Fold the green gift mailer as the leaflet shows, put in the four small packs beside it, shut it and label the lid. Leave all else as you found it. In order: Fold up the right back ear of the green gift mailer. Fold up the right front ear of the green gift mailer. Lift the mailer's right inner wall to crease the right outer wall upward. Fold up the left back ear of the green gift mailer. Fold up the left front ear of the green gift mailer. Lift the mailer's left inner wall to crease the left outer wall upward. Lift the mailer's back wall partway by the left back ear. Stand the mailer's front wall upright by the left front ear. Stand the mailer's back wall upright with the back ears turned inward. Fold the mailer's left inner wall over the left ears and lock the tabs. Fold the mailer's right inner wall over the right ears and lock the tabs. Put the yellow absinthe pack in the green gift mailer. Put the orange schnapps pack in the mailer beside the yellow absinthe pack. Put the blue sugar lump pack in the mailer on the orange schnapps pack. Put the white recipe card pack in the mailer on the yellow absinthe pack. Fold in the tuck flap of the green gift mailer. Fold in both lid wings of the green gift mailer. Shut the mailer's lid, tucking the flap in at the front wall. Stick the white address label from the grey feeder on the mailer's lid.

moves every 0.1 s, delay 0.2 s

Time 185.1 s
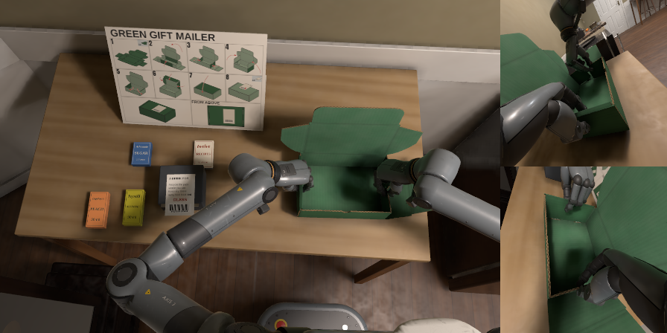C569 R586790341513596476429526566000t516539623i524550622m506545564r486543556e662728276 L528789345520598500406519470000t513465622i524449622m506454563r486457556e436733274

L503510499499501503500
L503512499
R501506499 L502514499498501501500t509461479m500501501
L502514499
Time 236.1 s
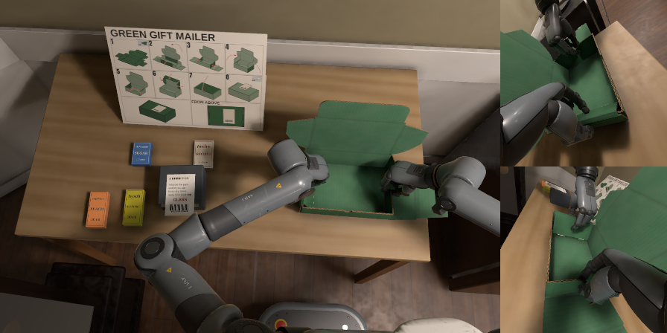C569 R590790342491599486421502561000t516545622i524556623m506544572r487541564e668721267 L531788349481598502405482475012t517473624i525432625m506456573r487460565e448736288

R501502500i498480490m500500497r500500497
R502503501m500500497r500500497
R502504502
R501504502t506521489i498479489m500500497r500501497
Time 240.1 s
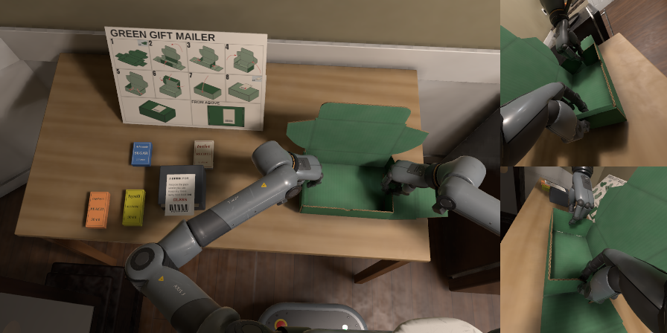C569 R591791342491599486421502561000t517545622i524556623m506545563r486542556e668722267 L529788348495600501403496475000t515462621i525439624m506455563r486457557e444737283

Rt509522489i498478488 Lt509468482i497536478
hold
hold
R499501499505498496500t505512495i499488495
R499501498510496493500t499500500i500500501
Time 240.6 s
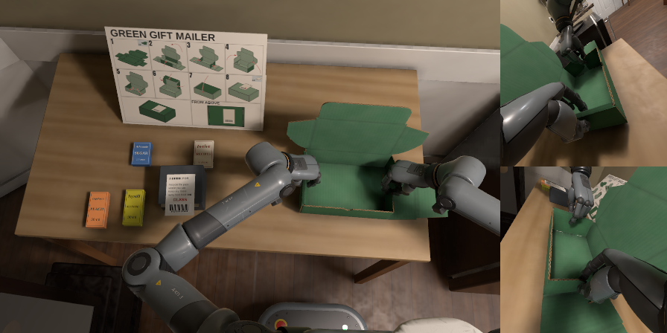C569 R591791343491599486421502561000t517545622i524556623m506545563r486542556e668722268 L529787348501600501403501475000t515461621i525439624m506455563r486457557e442737280

R498500497511494492500t500499500i500501500
R498500497511494492500t500499500i500502500
R498500498512494493500t501498499i500502499
R499498498512494493500t501498500i500502500
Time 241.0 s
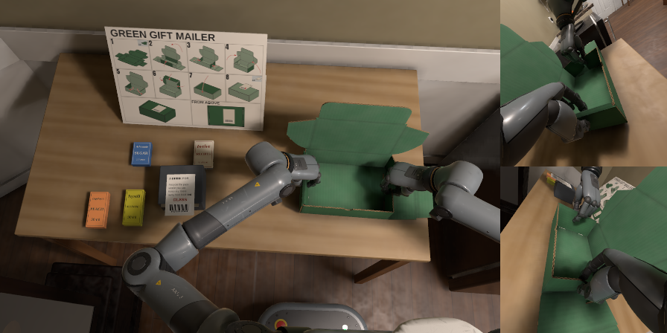C569 R591791342499600496418502557000t516543622i524557624m506545563r486542556e669721266 L529787348501600501403501475000t515461621i525439624m506455563r486457557e442737280

R502490501508496495500t500485500i501511501m500499504r500499504
R505482505506498496500t500481501i501514502m500500506r500498506
R508482511507497493500i501511501m500500506r500498507 Lt509471485i497534480
R509489515510496490500i500504501m500500506r500499506 Lt509478490i498528485r500499499
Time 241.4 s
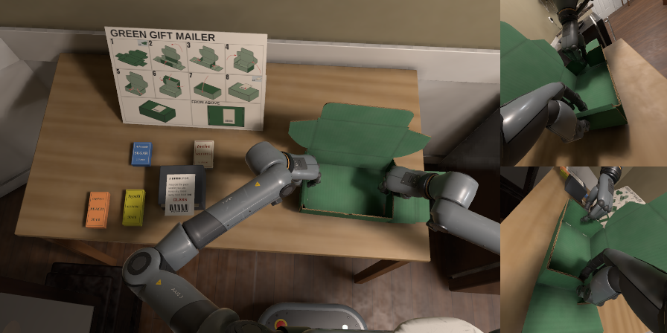C569 R591790342509599512414502551000t517539622i525561623m506544564r487542557e670721264 L529787348501600501403501475000t515461621i525439624m506455563r486457557e442737280

R507497519510496490500t499496501i500499500m500500505r500500504 Lt509476489i498530484
R504503520508497492500m500500504 Lt509472486i497533481
R502503514m500500503r500500501 Lt508477490i498528486
R500501505502500499500r500500501 Lt507484494i498521490m500499498r500500499
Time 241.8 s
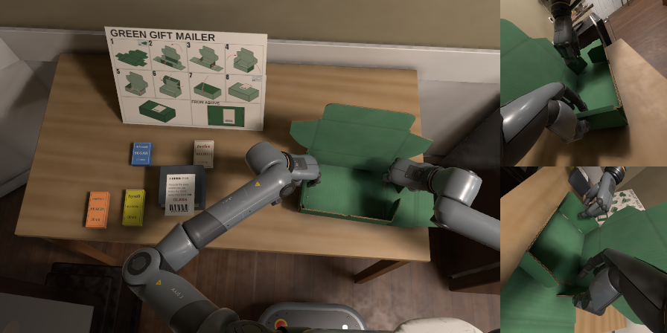C569 R595784349520595525412506547019t517523623i526571625m506544572r487540565e669720266 L529787348501600501403501475000t515462621i525439624m506455563r486457556e442737280

Rt500501500 Lt507489496i498517493m500500499
Lr500501500
Lm500500501r500500501
Lt506485495i498519492m500500501
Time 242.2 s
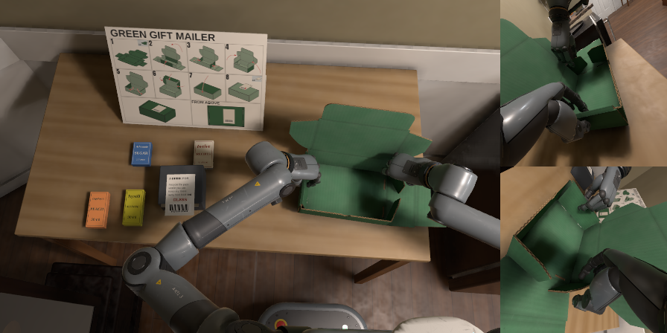C569 R595785353523593529412507546019t517522624i526570625m506544575r487540566e668722267 L529787348501600500403501475000t515463622i525439624m506454562r486457555e442737280

R499493498500501500500t500494499i500505500 Lt507478491i498524488r500500501
R496480493500504501500t500489499i501511500 Lt507474489i498528486
R495476491499509502500t500484500i501516500 Li498527486
R497483492499514504500t500482500i501517500 Lt508474488i498528485
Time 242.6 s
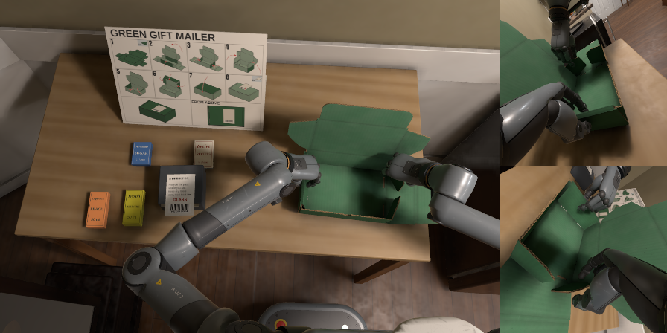C569 R595784352523593529412507547020t517521624i526571625m506544575r487540567e668722267 L529787348501600500403501475000t516464622i525440624m506455563r486457556e442737280

R500491495499517505500t500484500i501515500 Lt507480492i498522489r500500499
R501496495499518505500 Lt507486495i499517493
R501497496499518505500
R501498496499518506500
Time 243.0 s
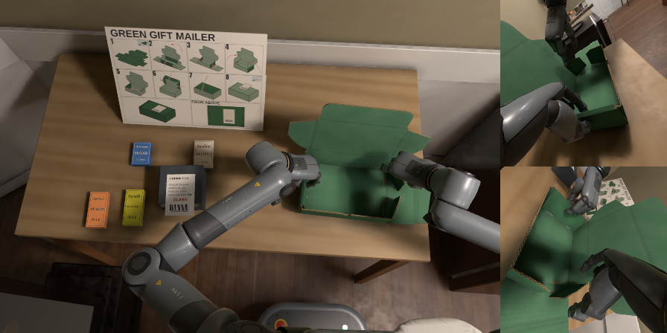C569 R594777349523594524422503562049t517502624i528591625m506544575r487540567e669721265 L529787348501600501403501475000t516463622i525441624m506455563r486457556e442737280

R501498496499518505500 Lt506483494i499520491r500500501
R501498496499518505500 Lt506479492i498523489
R501498496499518505500 Lt506480492
R502499496499518505500 Lt506485495i499517493
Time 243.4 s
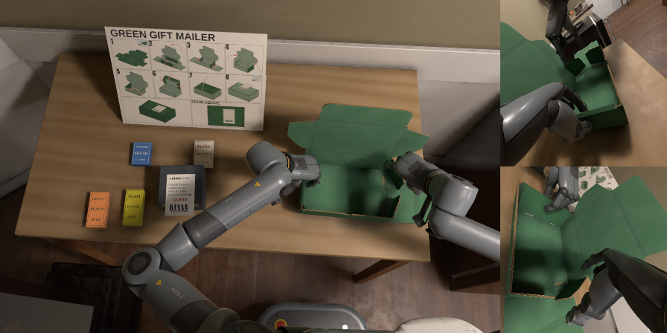C569 R594776347520597516441499581056t516497623i528595625m506544575r487540567e669726263 L529787348501600500403501475000t517464622i525440624m506455563r486457556e442737280

R502499496499518505500
R502498496499518505500
R501499496499518505500e496508501
R502499496499518505500
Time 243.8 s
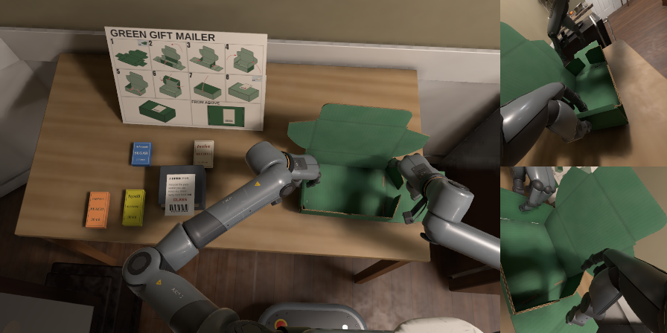C569 R595775345516598510466496594056t516497623i528595625m506544575r487540567e667731261 L529787348501600500403501475000t517464622i525440624m506455563r486457556e442737280

R502499496499518505500
R502498496499518505500
R502499496498518505500
R502500496499518505500
